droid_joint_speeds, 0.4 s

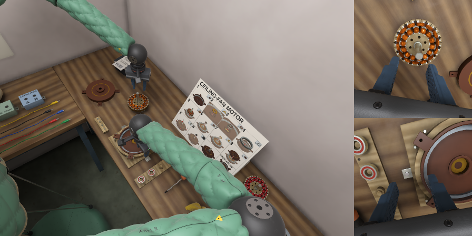R joints 86 31 -118 117 -108 65 -88, 583 -39 917, 0 0 -100, 2 100 0, 47. L joints 99 43 -125 103 -90 60 -78, 753 235 982, 0 0 -100, -69 72 0, 43. Torso joints 845. Base. Camera 365 -404 1801, 42 38 -82, 77 -63 10

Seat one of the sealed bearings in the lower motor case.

[0.01, 0.36, -0.13, 0.15, -0.15, -0.09, -0.16, 0.55, 0.00, 0.00, 0.00, 0.00, 0.00, 0.00, 0.00, 0.61, 0.001, 0.000, 0.000, 0.000]
